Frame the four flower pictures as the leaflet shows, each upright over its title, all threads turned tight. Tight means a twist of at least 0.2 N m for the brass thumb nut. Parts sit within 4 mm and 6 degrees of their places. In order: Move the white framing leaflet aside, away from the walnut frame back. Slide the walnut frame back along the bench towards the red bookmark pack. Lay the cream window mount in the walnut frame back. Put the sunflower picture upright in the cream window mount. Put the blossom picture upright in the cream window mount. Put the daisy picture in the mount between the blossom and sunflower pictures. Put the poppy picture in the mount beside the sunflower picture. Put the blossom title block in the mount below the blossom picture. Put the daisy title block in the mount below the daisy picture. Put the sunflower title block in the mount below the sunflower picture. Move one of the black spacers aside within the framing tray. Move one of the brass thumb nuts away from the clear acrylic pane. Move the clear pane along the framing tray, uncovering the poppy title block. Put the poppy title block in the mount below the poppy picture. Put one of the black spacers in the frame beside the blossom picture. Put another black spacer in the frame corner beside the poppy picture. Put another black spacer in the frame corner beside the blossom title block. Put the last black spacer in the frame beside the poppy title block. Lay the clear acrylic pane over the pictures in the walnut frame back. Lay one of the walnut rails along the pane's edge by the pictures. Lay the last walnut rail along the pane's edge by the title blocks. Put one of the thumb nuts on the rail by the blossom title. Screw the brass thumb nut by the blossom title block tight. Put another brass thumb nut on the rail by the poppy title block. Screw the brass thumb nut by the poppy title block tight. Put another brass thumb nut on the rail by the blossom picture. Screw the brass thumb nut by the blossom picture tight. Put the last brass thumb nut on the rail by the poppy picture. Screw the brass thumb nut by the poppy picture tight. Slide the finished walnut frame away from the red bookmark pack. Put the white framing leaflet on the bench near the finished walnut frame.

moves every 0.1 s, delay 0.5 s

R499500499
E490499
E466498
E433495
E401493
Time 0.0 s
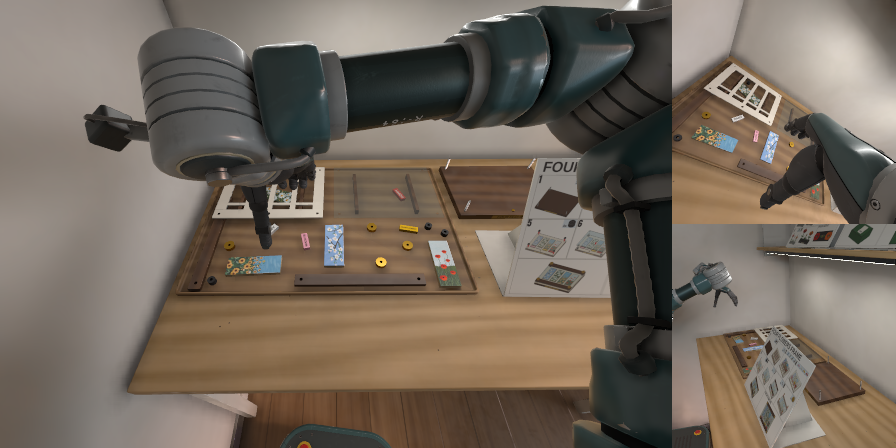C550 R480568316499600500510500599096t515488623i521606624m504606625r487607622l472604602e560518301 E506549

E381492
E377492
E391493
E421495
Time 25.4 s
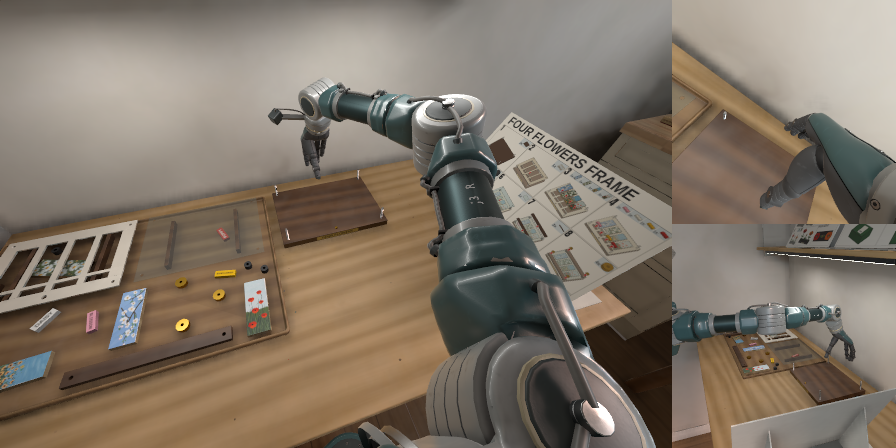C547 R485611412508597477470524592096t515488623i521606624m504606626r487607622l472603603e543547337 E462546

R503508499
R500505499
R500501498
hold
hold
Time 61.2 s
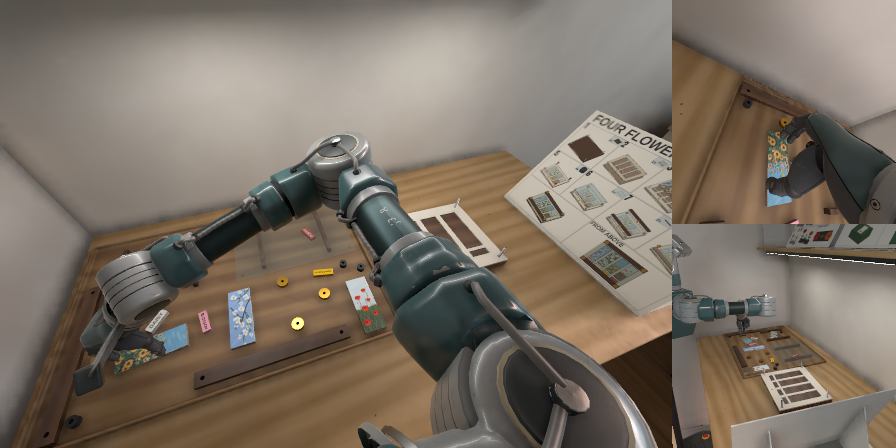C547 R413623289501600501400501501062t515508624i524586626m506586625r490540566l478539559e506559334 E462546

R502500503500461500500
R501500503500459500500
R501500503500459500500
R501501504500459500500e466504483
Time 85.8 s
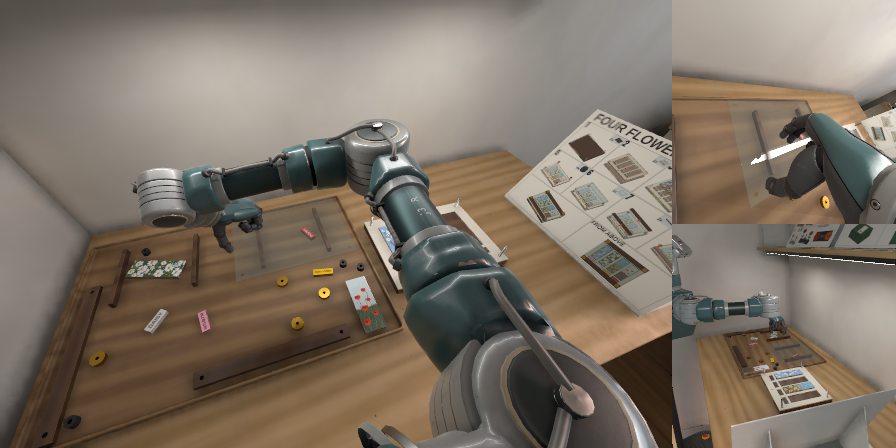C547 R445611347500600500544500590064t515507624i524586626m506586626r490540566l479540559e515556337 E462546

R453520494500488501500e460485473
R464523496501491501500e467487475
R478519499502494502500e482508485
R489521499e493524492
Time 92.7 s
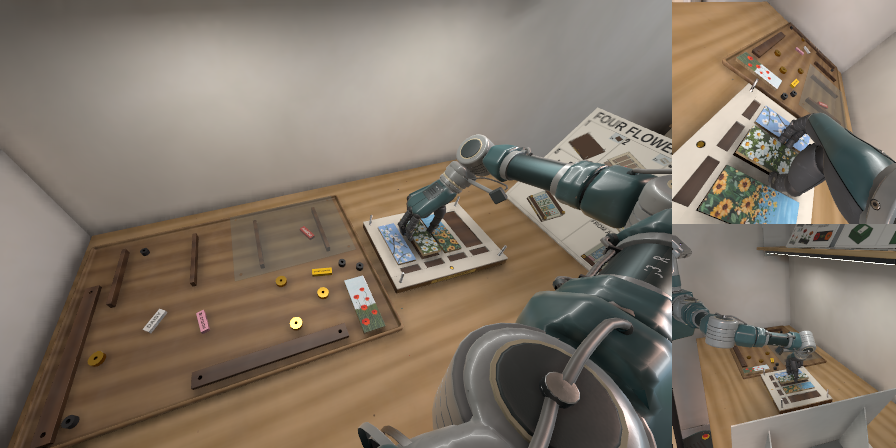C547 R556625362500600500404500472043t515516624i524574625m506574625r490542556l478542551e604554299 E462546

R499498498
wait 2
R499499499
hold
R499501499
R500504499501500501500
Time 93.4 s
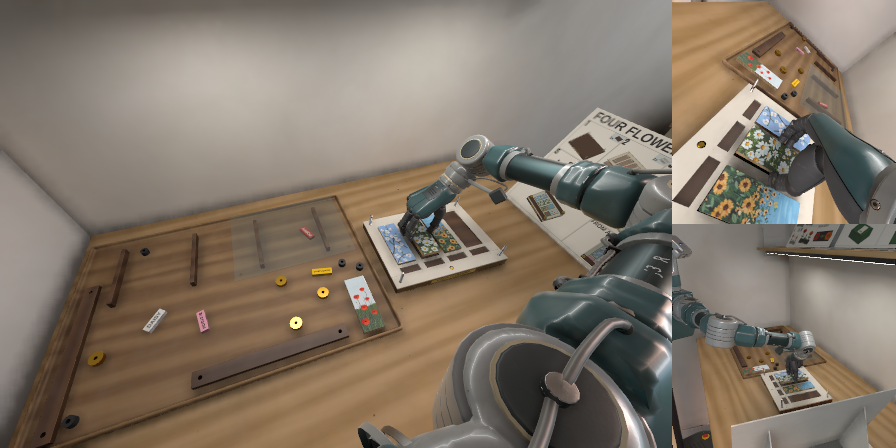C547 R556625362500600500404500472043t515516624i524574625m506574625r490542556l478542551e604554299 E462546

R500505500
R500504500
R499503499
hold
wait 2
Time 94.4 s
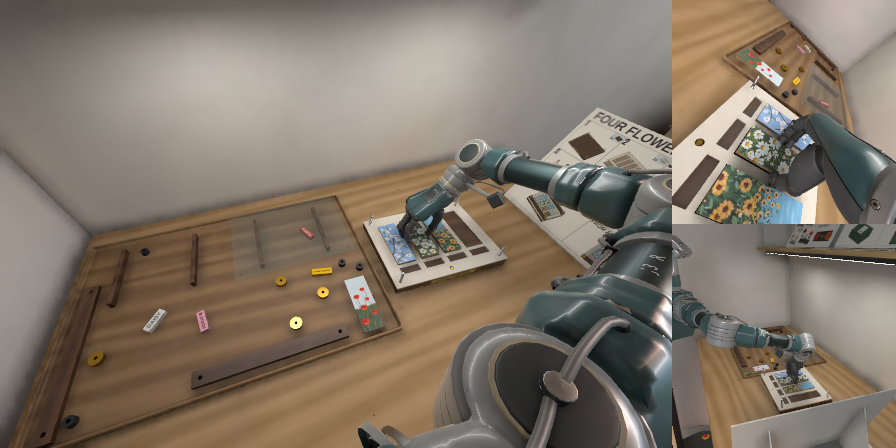C547 R555628362499600501404500472043t515516624i524574625m506574625r490542556l478542551e603554300 E462546

Rt500499500i500502500m500502500
Rt500499500i500502500m500503500
Rt500498500i500503500m500503500
hold
Rt500498500m500502500
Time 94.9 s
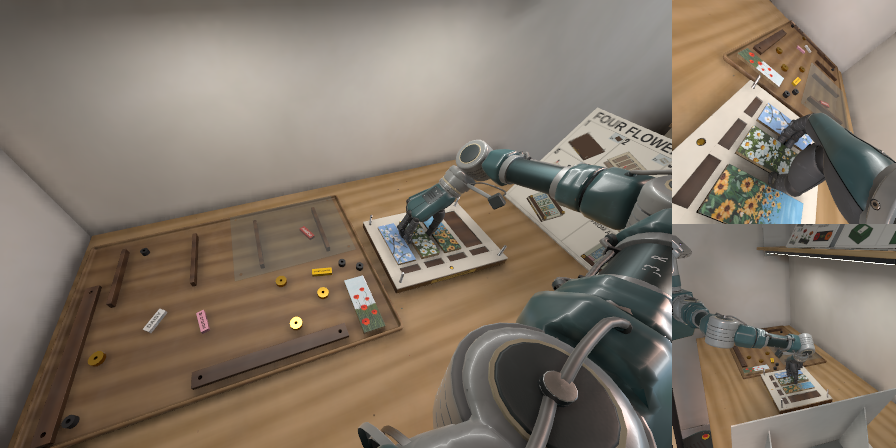C547 R556628362499600501404500472044t515515624i524574625m506574625r490542556l478542551e604554300 E462546

hold
Rm500502500
hold
R502499499
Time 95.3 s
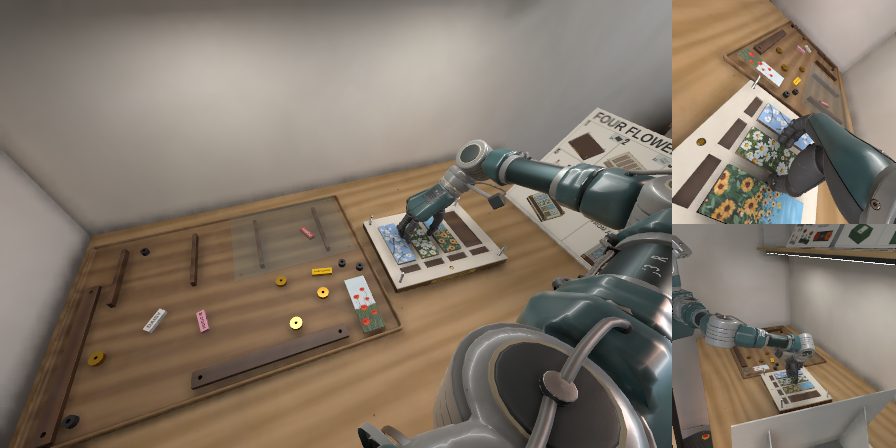C547 R556628362499600501404500472049t515513624i524577625m506577625r490542556l478542551e604554300 E462546

R504499500t500499500
R502499500
R499499499m500499500
R498499498t500496499
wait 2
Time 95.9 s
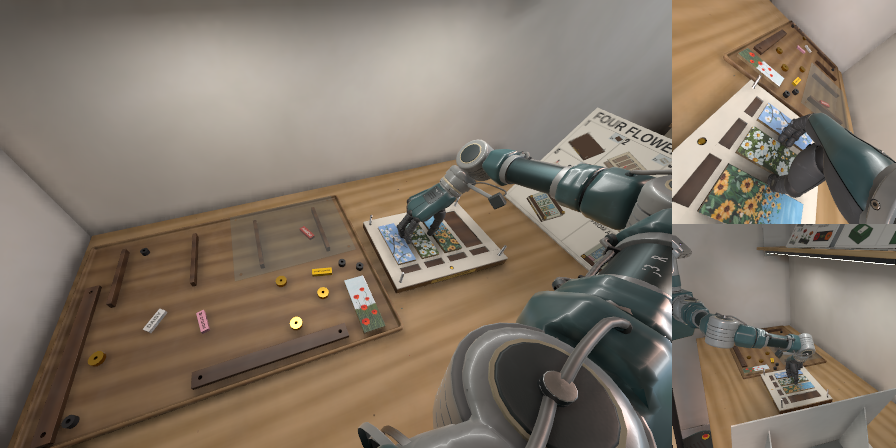C547 R556628362499600501404500472051t515512624i524578625m506579625r490542556l478542551e604554300 E462546

Rt500498500
R500498499
R500490499t500499501
R500480499t500496501i500504500m500504500r500500501l500500501
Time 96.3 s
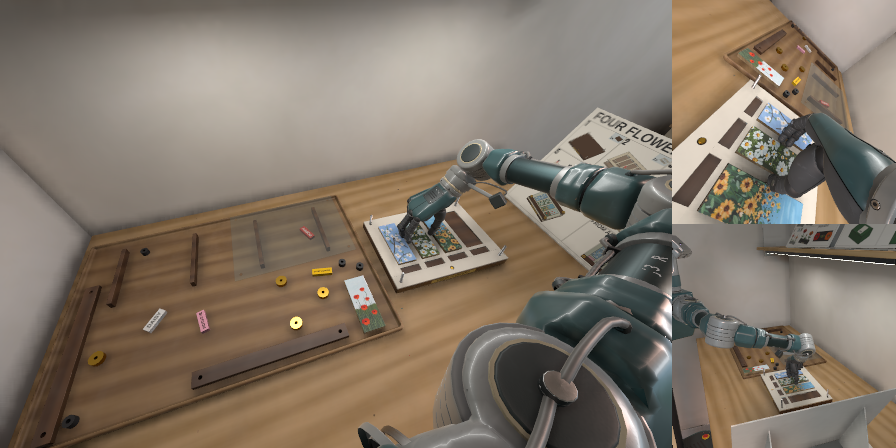C547 R556628362499600501404500472051t515512624i524578625m506578625r490542556l478542551e604554300 E462546

R498472497t500495501i500508500m500508500r500500503l501498503
R494469492t500498500r500499504l500499503
R482473479r500498506l501498505
R469479465r500500504l500500503e510501483
R461486456r500500504l500500503e511502482
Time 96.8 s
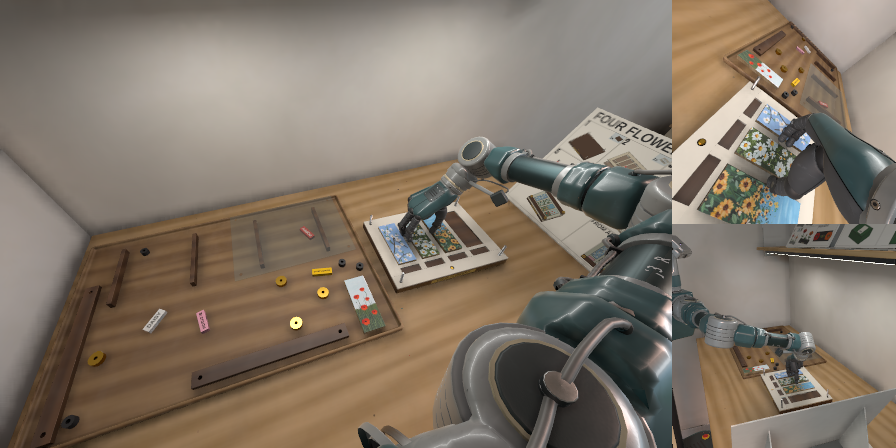C547 R556625362499600501404500472053t515510624i524578625m506578625r490542556l478542551e604554299 E462546

R458492452499500500500l500500502e508501484
R458498451r500500502
R458504451r500500502
R460510454l501500501
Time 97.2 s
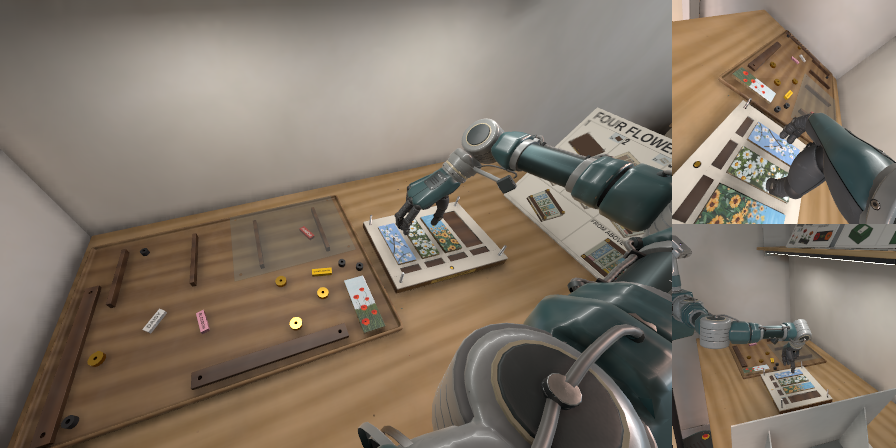C547 R551613357500600502404500472064t515507624i524586625m506586625r490541562l478540556e606553295 E462546

R464516458499499500500r500499501
R471521467l501499501
R479523476
R487522485
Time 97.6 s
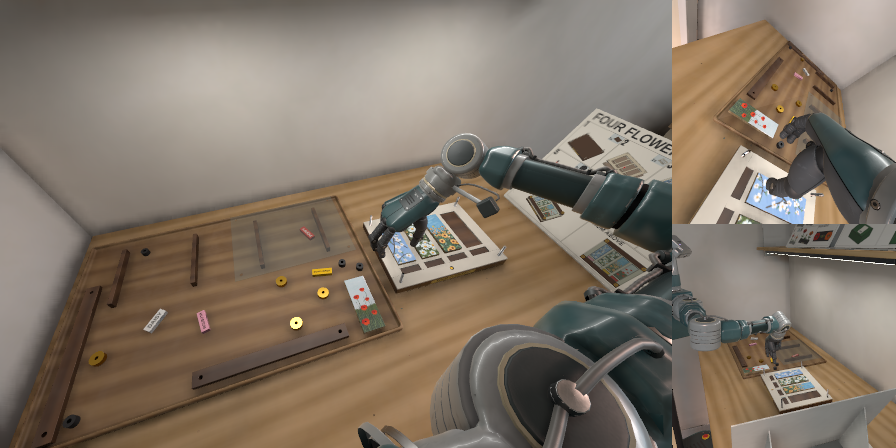C547 R534611337500600501404501472064t515507624i524586625m506586625r490541565l478540559e610553288 E462546

R493518491500500501500
R497511496
hold
hold
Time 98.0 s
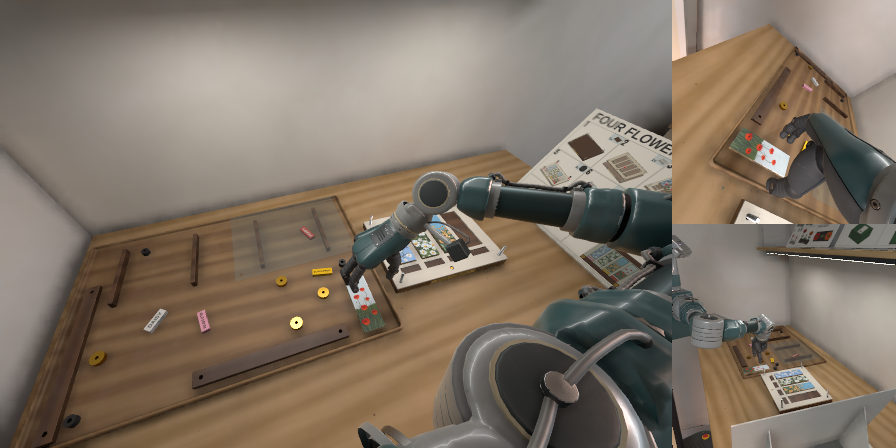C547 R521618323501600501404501471064t515507624i524586625m506586625r490540566l479539560e609552290 E462546

hold
R500507500500499500500
R500514501
R500516501
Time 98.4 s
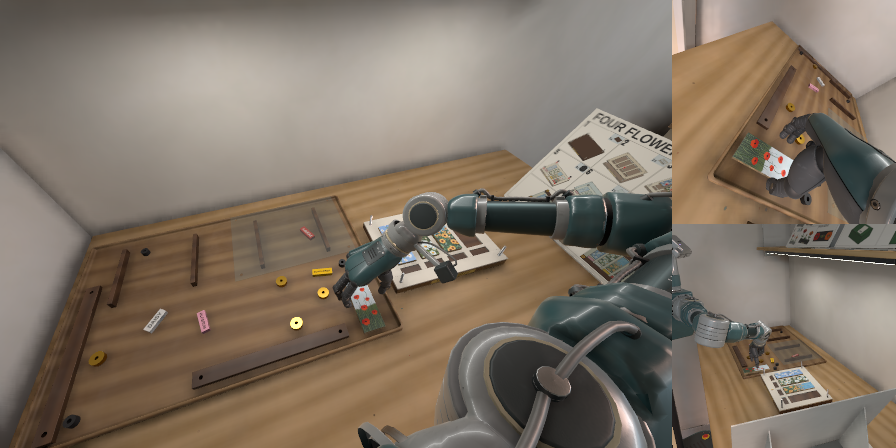C547 R517626318500600500404500471064t515507624i524586625m506586625r490540566l479539560e608552293 E462546

R500514500t500504500i500497500m500497500
R500510499t500506500i500495500m500495500
R500506498i500495500m500495500
R499503499t500505500i500495500m500495500
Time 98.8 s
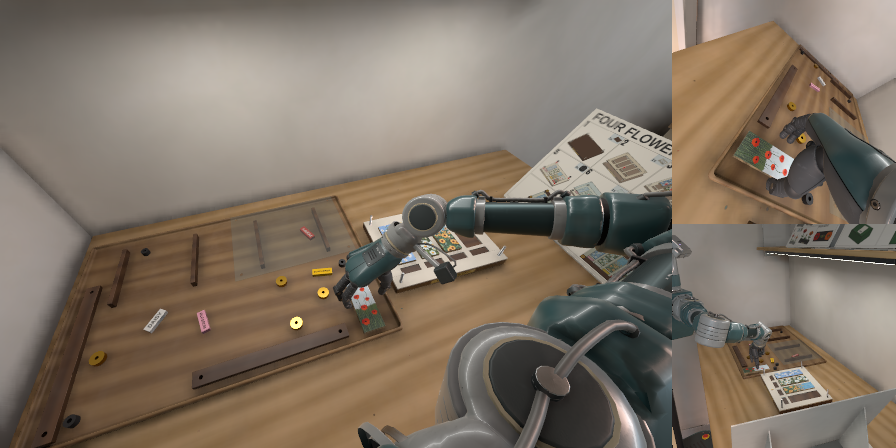C547 R517628319500600500404500470064t515507624i524586625m506586625r490540566l479539560e607552294 E462546

Rt500504500i500495500m500495500
Ri500495500m500495500
Rt500504500i500495500m500495500
Rt500505500i500495500m500495500
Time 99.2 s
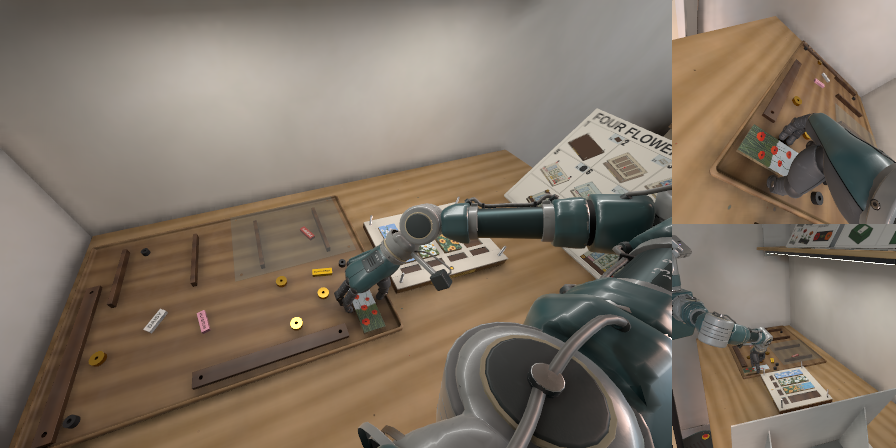C547 R517633319500600500404500470056t515511624i524582625m506582625r490540566l479539560e606552296 E462546

Ri500495500m500495500
Rt500501500i500499500m500499500
R500501499t501506499i500498499m500499499r500500499l500500499
R500499499t501511499i499496499m500497499r500500497l500500497
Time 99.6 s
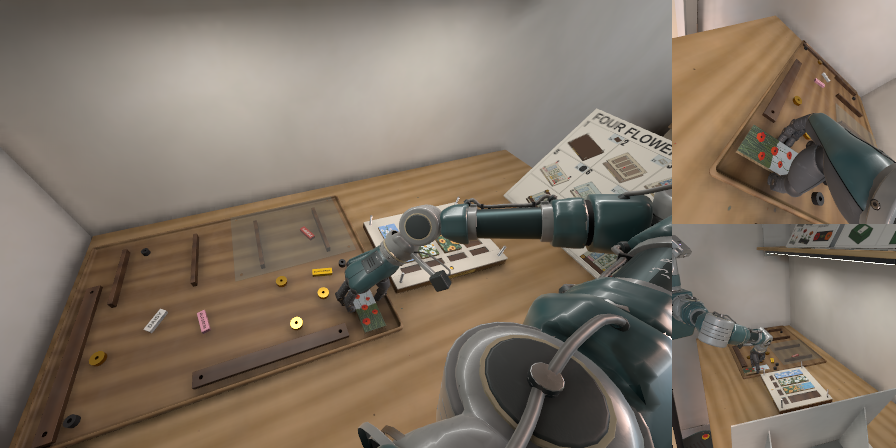C547 R517633319500600500404500470048t515514624i524576625m506577625r490540566l479539560e606552296 E462546

R500492499t501513499i499494499m500495499l501500497
R500482499t501511499r500500497e506501491
R501473500t501512499i500493499m500494499r500500497l501501497e507502487
R505468503
R515468511r500500497l500500498
R524470518t500512498i499493499r500501497l500500498
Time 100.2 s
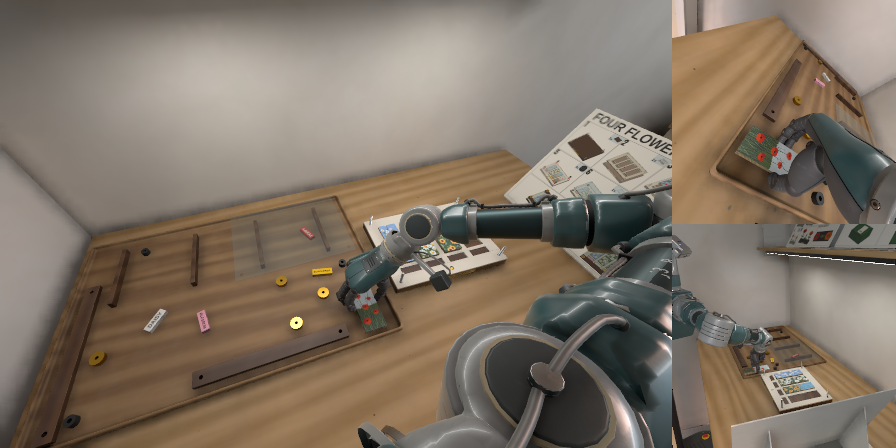C547 R517633319500600500404500470044t515515624i524574625m506575625r490540565l479539559e606552296 E462546

R533475525
R540480530500501500500
R545487535t501512498r500501498l500501498e504504491
R547492536e501505498
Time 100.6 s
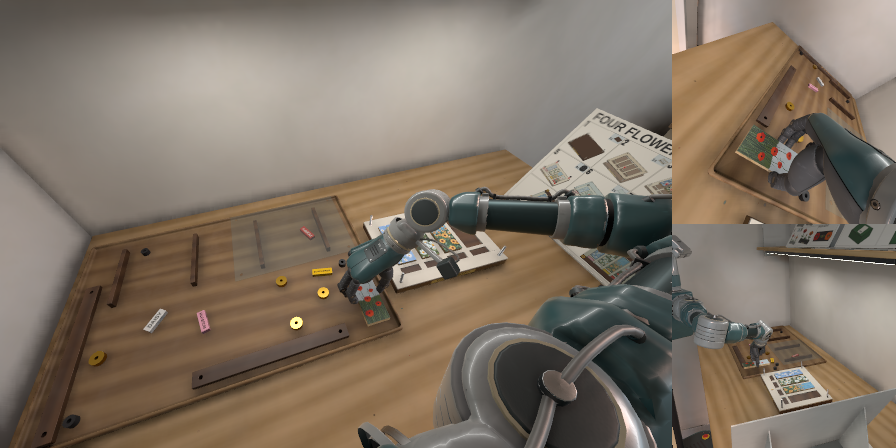C547 R519623320500600500404500470043t515516625i524574625m506575625r490540561l479540555e608553292 E462546

R549496537e499503503
R549499537501501499500r500501499l500501499
R549501538
R550502538
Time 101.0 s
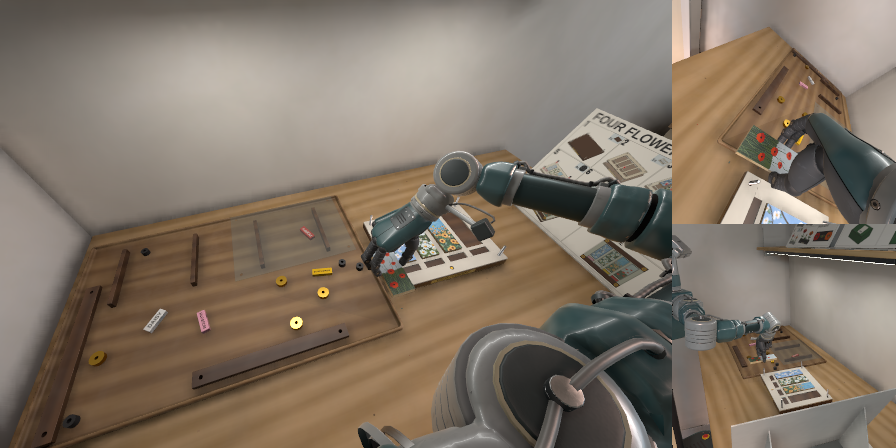C547 R530613328499600500404500471043t515516624i524574625m506575625r490541559l479540553e612552284 E462546

R549504538r499501499
R548507537500501499500
R546512535
R541517531
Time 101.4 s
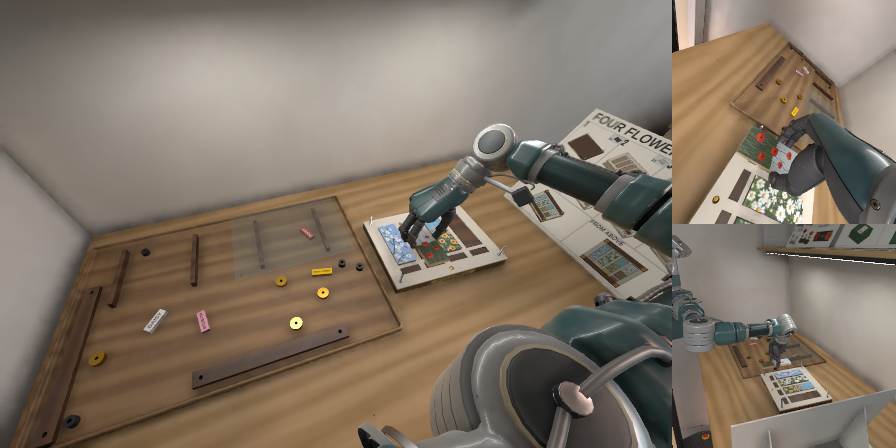C547 R553610346499600501404499472043t515516624i524574625m506574625r490542557l478541551e611554284 E462546

R526523519501500498500
R510526507
R501524500
R500519499
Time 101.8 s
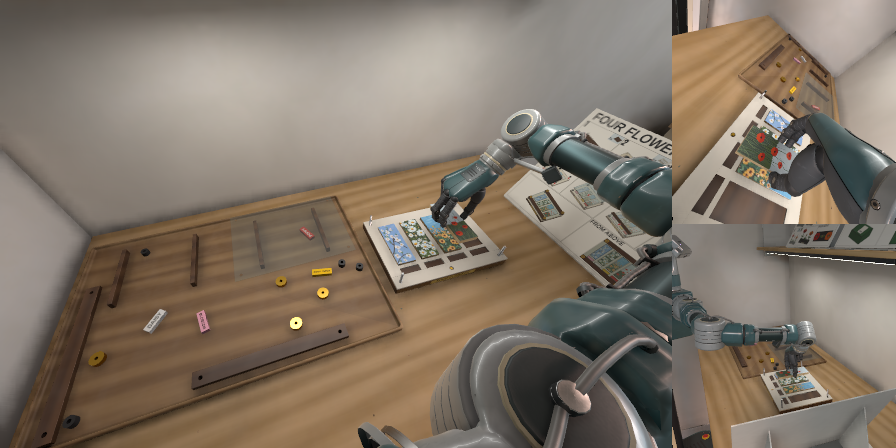C547 R572611360498600501404499472043t515516624i524574625m506574625r490543556l478541551e607554293 E462546

R500511499
hold
hold
R499499498
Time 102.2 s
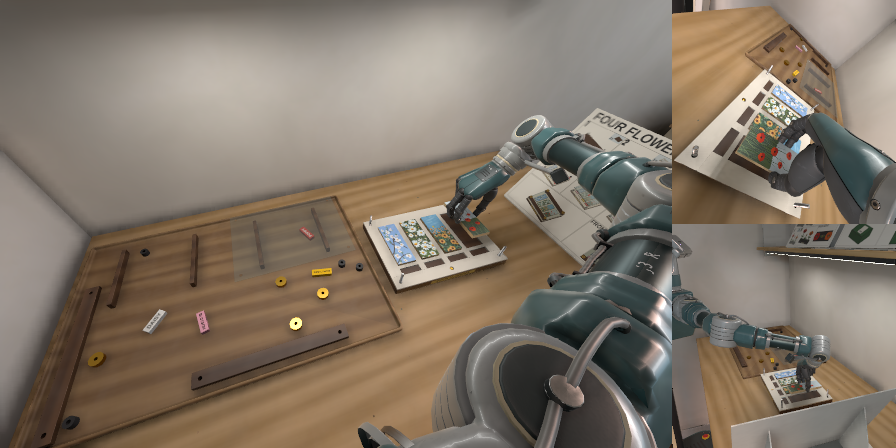C547 R586620371499600501404499473043t515516624i524574625m506574625r490543556l478541551e601554302 E462546

hold
R499501498501500500500
R499504497
R499504497501501500500
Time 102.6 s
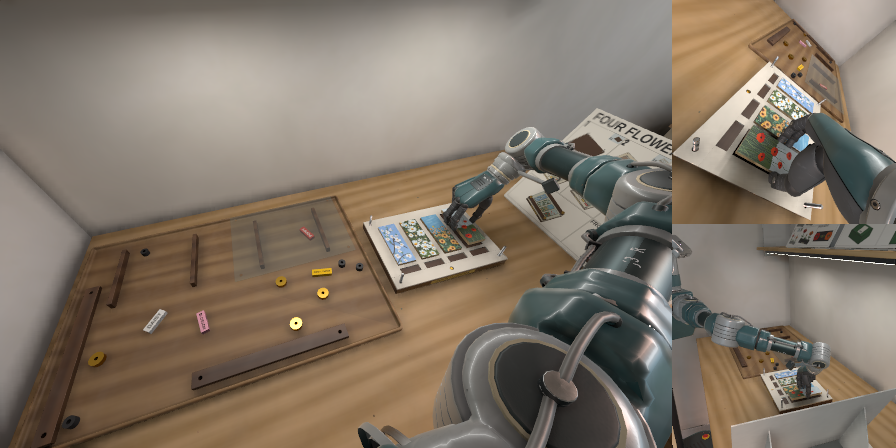C547 R587626371499600501404500473043t515516624i524574625m506574625r490543556l478541551e600555304 E462546

R499503498
hold
hold
Rt502512498i499494499m499494498
hold
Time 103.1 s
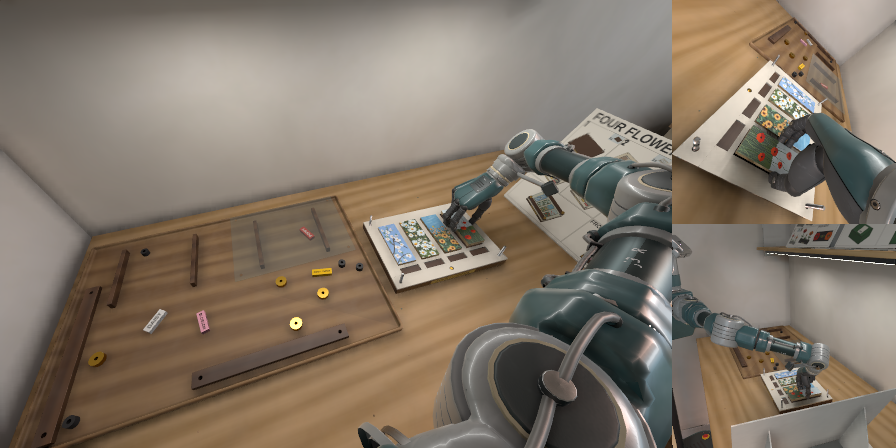C547 R586627371499600502404500473043t515516624i524574625m506574625r490543556l478541551e601555304 E462546

hold
R500500499500499500500
R500501499t501509499i500495499m500496499
Rt500503500i500498500m500499500
